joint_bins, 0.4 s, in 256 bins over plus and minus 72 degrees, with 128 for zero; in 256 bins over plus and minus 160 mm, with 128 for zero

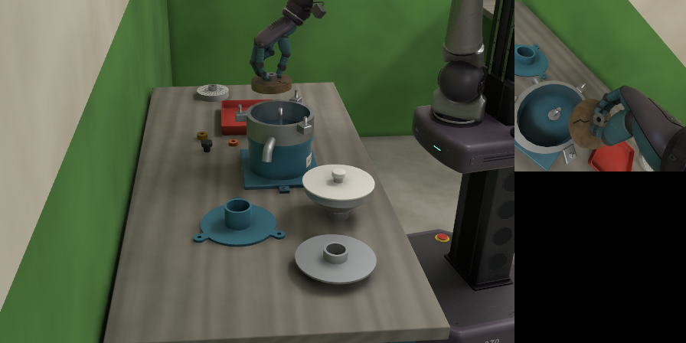R joints -40 16 -54 92 27 44 -23, 577 -18 228, -1 0 -100, 100 0 -1, 19, tips 15 30 124, 24 63 125, 7 64 125, -10 43 56, -22 42 51. Torso joints 490. Base. Camera 996 1455 784, -22 -85 -48, -97 25 0

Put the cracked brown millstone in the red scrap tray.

150 137 131 131 143 121 115 9 128 128 128 128 128 128 128 128 128 128 128 128 128 128 128 128 128 128 128
